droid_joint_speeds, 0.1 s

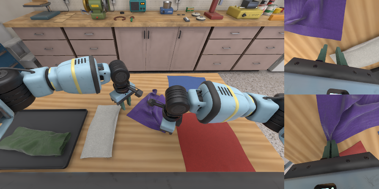R joints 93 34 -87 120 72 -91 16, 384 -104 881, 2 2 -100, 94 -35 1, 3. L joints 106 24 -96 92 86 -81 -64, 499 81 896, -2 -3 -100, -74 67 0, 28. Torso joints 446. Base. Head 0 49. Camera 169 0 1357, 66 0 -75, 0 -100 0

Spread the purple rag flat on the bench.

[0.00, 0.00, 0.00, 0.00, 0.00, 0.00, 0.00, 0.95, 0.05, -0.12, 0.04, -0.05, 0.02, -0.09, 0.50, 0.63, 0.000, 0.000, 0.000, 0.00, 0.00, 0.00]
